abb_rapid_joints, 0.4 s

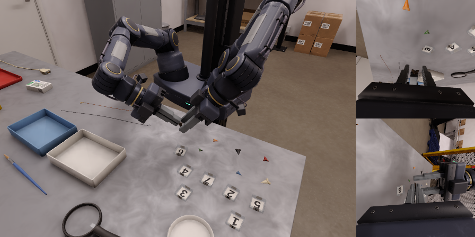R joints -23 76 29 37 11 81 1, 482 253 93, -48 67 -56, -32 46 83, 2. L joints 35 12 15 104 20 49 -89, 468 277 84, 36 -50 -79, 81 59 -1, 34. Torso joints 422. Camera 872 603 501, -60 -52 -61, -67 75 2
T_ROB_R: MoveAbsJ [-22.5,75.6,29.0,37.1,11.5,80.8,0.7], vmax, fine, tool0;
T_ROB_R: g_MoveTo 2.4;
T_ROB_L: MoveAbsJ [34.5,12.3,15.1,104.3,20.3,49.3,-89.3], vmax, fine, tool0;
T_ROB_L: g_MoveTo 33.5;
Set_torso [422.2];

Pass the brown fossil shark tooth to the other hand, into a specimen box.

T_ROB_R: MoveAbsJ [-22.5,75.6,29.1,37.2,11.5,80.8,0.6], vmax, fine, tool0;
T_ROB_R: g_MoveTo 0.4;
T_ROB_L: MoveAbsJ [35.1,11.2,14.9,104.0,20.5,50.9,-89.5], vmax, fine, tool0;
T_ROB_L: g_MoveTo 39.9;
